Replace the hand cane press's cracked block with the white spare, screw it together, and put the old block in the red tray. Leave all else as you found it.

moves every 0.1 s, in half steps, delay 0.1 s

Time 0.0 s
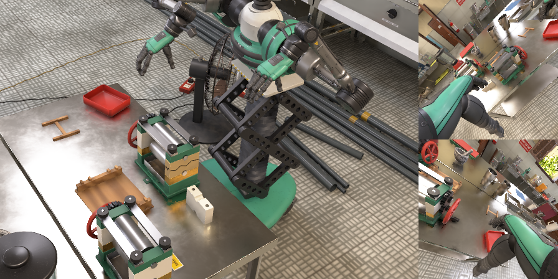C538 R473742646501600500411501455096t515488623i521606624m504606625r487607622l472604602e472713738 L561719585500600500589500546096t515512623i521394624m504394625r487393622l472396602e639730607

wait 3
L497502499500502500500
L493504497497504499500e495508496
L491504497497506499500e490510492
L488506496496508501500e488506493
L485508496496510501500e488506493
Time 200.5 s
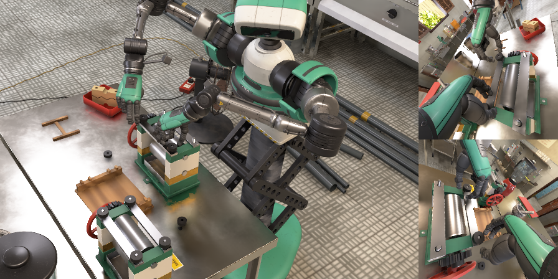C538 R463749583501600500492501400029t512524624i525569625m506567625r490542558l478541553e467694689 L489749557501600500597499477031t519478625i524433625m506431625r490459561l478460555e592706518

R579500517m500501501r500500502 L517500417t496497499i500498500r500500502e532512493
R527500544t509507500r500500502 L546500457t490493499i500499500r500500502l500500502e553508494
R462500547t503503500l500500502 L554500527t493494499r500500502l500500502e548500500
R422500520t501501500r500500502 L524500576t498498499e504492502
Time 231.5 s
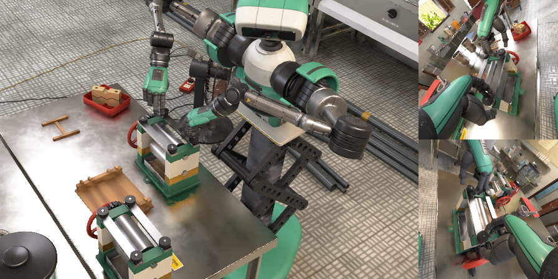C538 R476750597501600500491501400029t515525624i524570626m506569625r490541566l478539560e470699706 L510750570500600499597499477031t515475624i524431626m506429626r490460566l478461559e606703518

R562500464m500499500 L462498465i500502500m500503500
R584500500m500501500 L508500461i500499500
R556500535 L529500476t493495499
R491500552t505506500 L521500488t490494499i500499500
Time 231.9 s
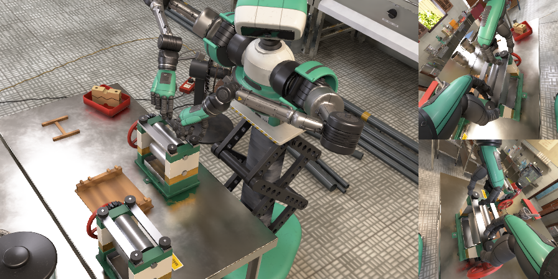C538 R489750597500600501491501400030t514523624i524568625m506569625r490541566l478539560e470696703 L509750565500600500597500477030t517477624i524432625m506432626r490460566l478461559e607704518

R438500536t501502500 Lt496497500m500499500
R413500500i500501500e499508506 Lt500500501
R440502468i499498500m499488498
R502502448i498492499
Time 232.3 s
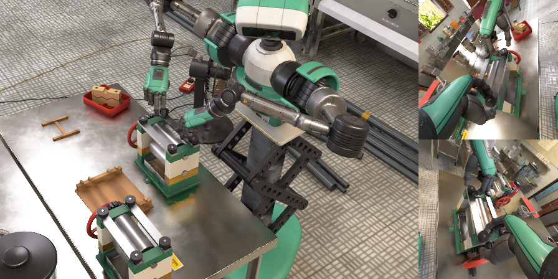C538 R477750597501600500492500400030t515525624i524571626m506570625r490541566l478539560e470698705 L509750564500600500597500477029t514475625i524431625m506431626r490460566l478461559e608704518

R559502463m500499500 Lt501500500
R583498502i500499500
R559498538m500501500 Lt501500499
R496498555t509509500i500501500e516526561
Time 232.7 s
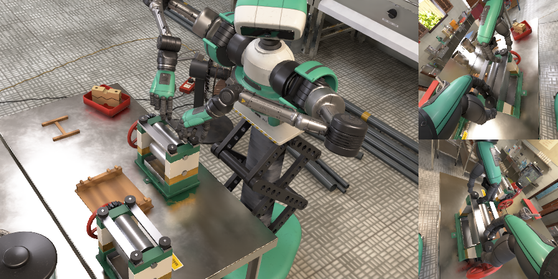C538 R488750596500600501491501400030t514523624i524568626m506568625r490541566l478539560e470696703 L509750564500600500597499477029t515475625i524431625m506431626r490460566l478461559e608704518

R442500539t502502500e511530550
R413500500e498514508
R437504467t499499500m498487497e488492467
R500502450i498492499e487472444
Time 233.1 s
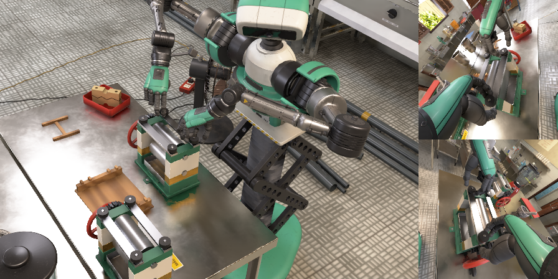C538 R477750597501600500492500400030t516525624i524571626m506569625r490541566l478539560e470698706 L509750564500600500597500477030t515475624i524431625m506430626r490460566l478461559e608704518

R559500463m500499500e494468451
R585498501i500499500e504478492
R559498538t508506500
R496498555t508509499m500501500
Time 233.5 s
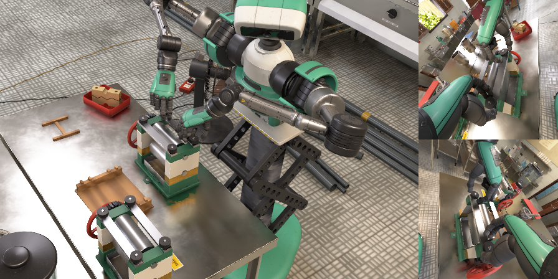C538 R489750596500600500491500400030t514523625i524568625m506568625r490541566l478539560e470695703 L509750564500600500597500477030t515476624i524431625m506431626r490460566l478461559e608704518

R458500538t501503500
R461502495t499500500
R478504474m498487498
Rm499489498
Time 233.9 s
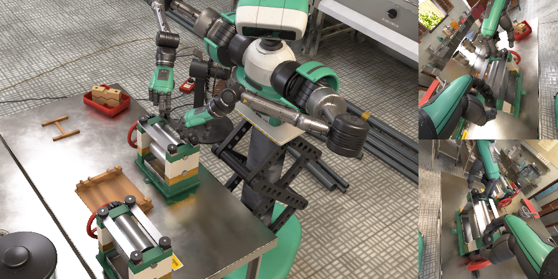C538 R483750597501600501492501400029t515525624i524569626m506569625r490541566l478539560e470697705 L509750564500600500597499477030t515476624i524431625m506431626r490460566l478461559e608704518

R499500496
Rm500501500
hold
hold
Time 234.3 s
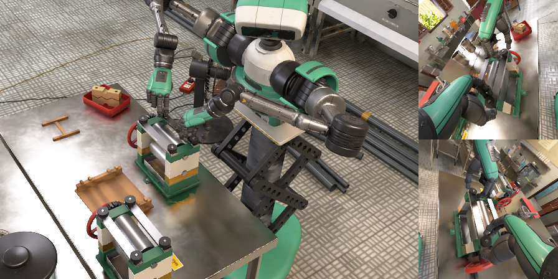C538 R483750597501600500491500400029t515525624i524569626m506569625r490541566l478539560e470697704 L509750565500600500597500477030t515476624i524431625m506431626r490460566l478461559e608704518

R500498500t500503500i500497500 L502500499t500498500i500502500m500503499
R498498501t500505499i500497499m500497499 L502498499500502500500t500496500i500504500m500506499
R499498503500502500500t502522494i499489497m500489496r500500498l501500498 Li500504500m500505500
R501498502500504500500t504536484i497481493m499482492r500500497 L501500502500502500500t500497500i500499500m500499500
R500498500500510500500t504532486i497482494m499484493r500500497l501500497 L503500501500508500500t500493499i499505499m500503499
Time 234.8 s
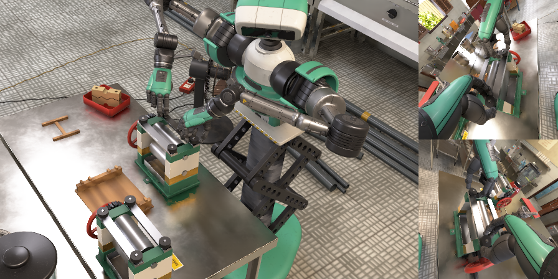C538 R483750597501600501490501401020t515531623i524566625m506566624r490541564l479539558e470697705 L509750564500600500597500476025t515473624i524432626m506434626r490460566l478461559e608705518

R500496500500520500500t504530487m499484494r500500497e505484497 L503500501500520500500t502476492i498514496m499512495r500500498l501500498
R502498499500548500500t503528489m500485495r500500497l501500498 L502500499500546500500t505463482i497522492m499520490r500500497
R502498499501576502500t503526490i497484495m500486495r500500497l500500498 L501500497500572500500r500500497l501500497
R502498499501596502500t502522492i498487496m500489496r500500497l500500498e510438446 L499500498500590500500t503466485m500519492r500500497
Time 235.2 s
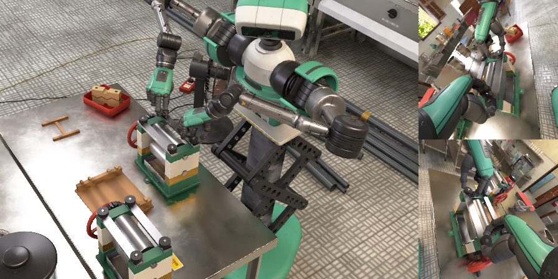C538 R483750597501600501467501405020t515531624i524566625m505565625r490540561l479539556e471692702 L509750564500600500589499455020t516469623i524434625m505435624r490460563l479461557e607707517

R502498499500606500500t503520493i498489497m500490496l500500498 L499500498500598500500t502469486i497520493m500518493r500500497l501500498
R502498499500610500500t502515495i498490497m500492497r500501497l500501498e521424402 L499500498500602500500t501472488i497518494m500515494r500500497l500500498e430510499
R501498497500610500500t503513497i498491498m501493498l500501498 L499500498500604500500t501477491i497515496m501513495r500500497l500500498
R501498497500610500500l500501498 L499500498500604500500t500482494i497512497m501510496l500500498
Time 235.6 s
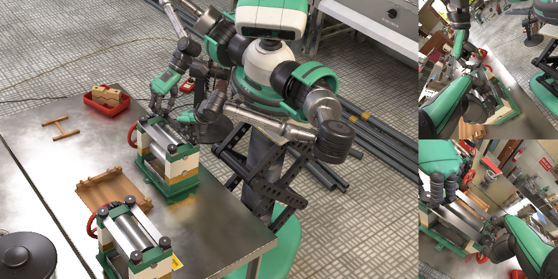C538 R483750597501600500408501461020t511530624i524565625m506565625r490541557l479540553e475678683 L509750564500600500532500405020t517469624i525434625m505435625r490460559l479461554e594710517

R501498497500610500500t507516495r499501499e533462390 L500500500500604500500t499486495i498510497m501508497r500499497l500499498e407504516
R503498498500580500500t509516495l500501499 L500500500500602500500t498494498i498507498m501505498l500499498
R503498498501538502500t510514496i498494498m499495498r500501499 L500498500500602500500t497493498
R502498499500510500500t512512497r500502499 L500498500500574500500t497491498i498509498m500506498r500499499l500499499e434496524
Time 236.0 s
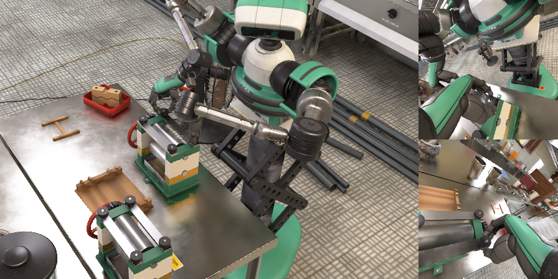C538 R483750597500600500401500514020t509530623i524565625m507565625r490542556l478541551e480673668 L508749564500600501461501408022t518471624i524433626m506434625r490459557l478460552e575711521

Rt512511497i498494498 L502498499500536500500t497483495i499512497m500510497r499498500
Rt513512497 Lt497476491i498515496m500513495
Rt512514496i499493498 L501500497t496477492i498513496m500512495r500499499
Lt496480493i499511497m500510496r500499499
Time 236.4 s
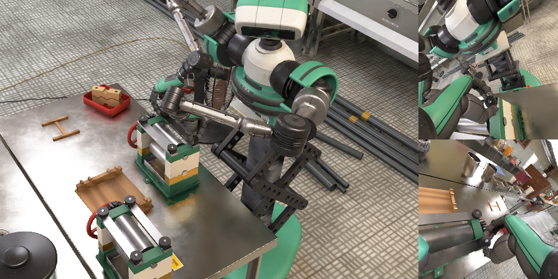C538 R483750597500600500401500514020t510530624i524565625m506565625r490543556l478542551e480673668 L508749564500600501447501415020t519470624i523435626m506435625r490458557l478459551e572710523

Rt505506499i499497499m500497499 Lt498491498i500505499m500505499
Rt500499500i499500500m500501500 Lt500501500i501500500m499500500r500500501
Rt500499500i499501500 Lt500501500i500499500m500499500
Rt500498500i500502500m500502500 Lt499502500i499499500m500498500
R502500499t501498500i500502500m500502500 Lt499502500i499498500
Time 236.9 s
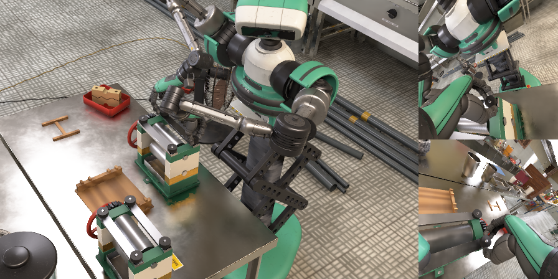C538 R483749597500600500401500514024t509528624i524567625m506567625r490543556l478542551e480673668 L508749564500600501447501415024t519472624i524433626m506433626r490457557l478459551e572710523

Rt501496500i500504500m500504500 Lt499504500i499497499m500497499
Rt503492500i500507500m500507500r500498503l500499504 Lt498507500i500492499m500492499r500501502l500500503
R500500500t504493501i500505500m500505500r500496505l500499503 Lt497507500i500494499m501492499r500503504l500501503
Rr500499505l501498506 Li500497500m501496500r500503504l501502506
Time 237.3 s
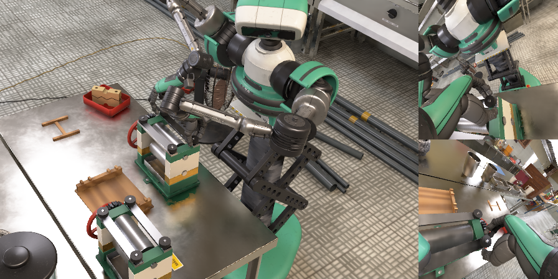C538 R483750596500600500401500515038t512521624i524574625m506574625r490541559l478541554e480673668 L508749564500600501447501415038t517478624i524426625m506426625r490459559l478459553e572710523

Rt502499500r500500503l500499503 Lr500502504
R500484500t502500500r500500502l500500503 L501484502t499501500r500500502l500500503
R500462500r500500502l500500502 L500462500r500500502l500500502
R496442508500492500500r500500502 L506444494500488500500r500500502
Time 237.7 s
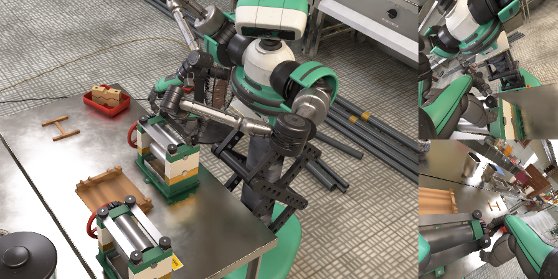C538 R483746596500600500401500515039t515519624i524574625m506574625r490541563l478540558e480672669 L508746564500600501447501415040t516481624i523426625m507425625r490460563l478460558e571709523

R491436518500478500500r500500502 L513442487498470501500r500500502
R480448532500460500500r500500502l501500501 L523456477500450500500l500500501e562482481
R472470545500442500500r500500502e481532616 L528474470500438500500r500499501
R468488553500432500500e475560632 L530488466500432500500r500499501
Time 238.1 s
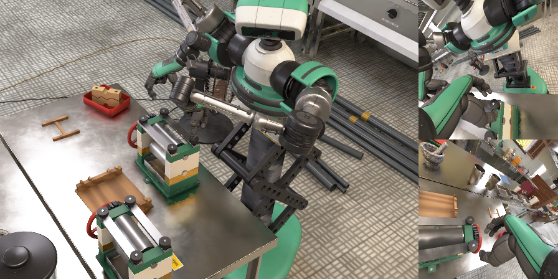C538 R479736603500600500402500482040t515519624i524574625m506574625r490541565l479539559e478674686 L513737558500600500482500402040t515481624i523426625m507425625r490460565l478461560e582706520

R464492555500430500500e473590633 L530492466500430500500
R463492556500430500500 L530492466500428500500
R463490556500430500500 L530492466500428500500
R464490555501430502500 L532492465500430500500
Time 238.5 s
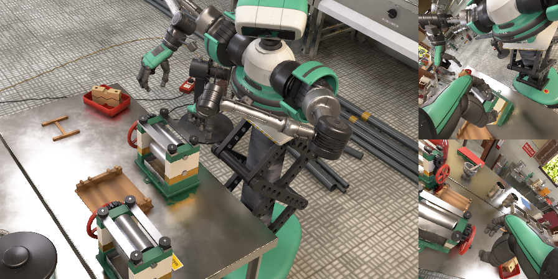C538 R471734615501600500422501437040t515519624i524574625m506574625r490541566l479540559e475694712 L519736551500600500532500405040t515481624i523426625m507425625r490460566l478461560e602707517

R466492554501430502500 L533492466500430500500
R465492552500430500500 L532490465500430500500
R463492553500430500500 L532490465500430500500
R468492545500440500500 L532492465500430500500
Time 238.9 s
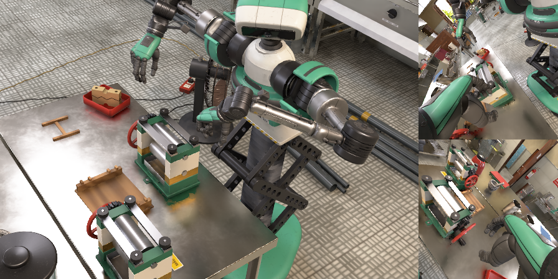C538 R465733624501600500456500410040t515519624i524574625m506574625r490541566l479540559e481711727 L524734545500600499569500428040t515481624i523426625m507425625r490460566l478461560e619710519

R475494535501454502500 L530492466500430500500
R487496520501472502500 L530492466500430500500
L530492466500432500500
L526494471500442500500
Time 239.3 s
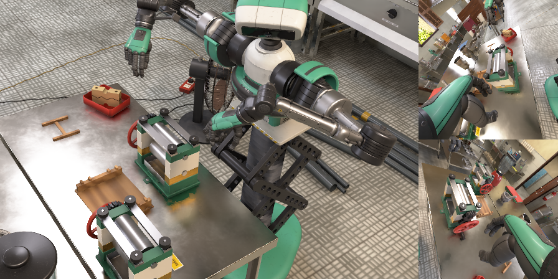C538 R462732629501600500477500403040t515519624i524574625m506574625r490541566l479540559e483715729 L531732537500600499597500475040t515481624i523426625m507425625r490460566l478461560e632714523

R500500500500500500500 L519496478502454499500
L511496488502472499500
L504498495499488498500
hold
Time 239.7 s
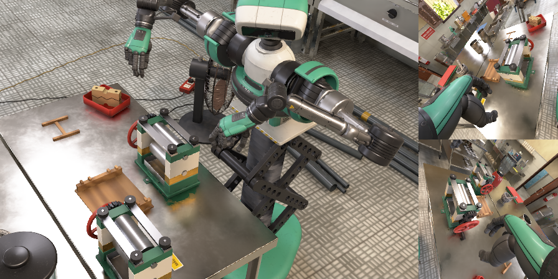C538 R462732629501600500477500403040t515519624i524574625m506574625r490541566l479540559e483715729 L533732535500600499600500492040t515481624i523426625m507425625r490460566l478461560e635716525

hold
hold
hold
hold
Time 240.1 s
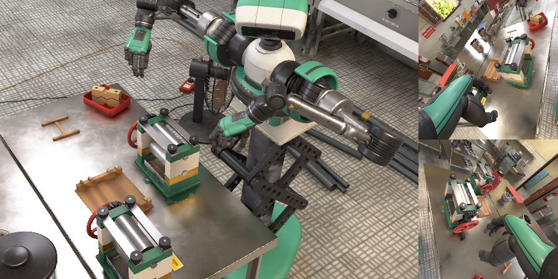C538 R462732629501600500477500403040t515519624i524574625m506574625r490541566l479540559e483715729 L533732535500600499600500492040t515481624i523426625m507425625r490460566l478461560e635715525

hold
hold
hold
hold
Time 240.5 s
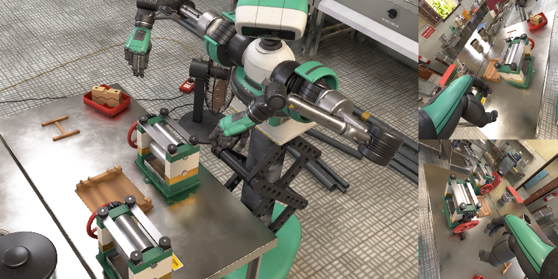C538 R462732629501600500477500403040t515519624i524574625m506574625r490541566l479540559e483715729 L533732535500600499600499492040t515481624i523426625m507425625r490460566l478461560e635715525

done
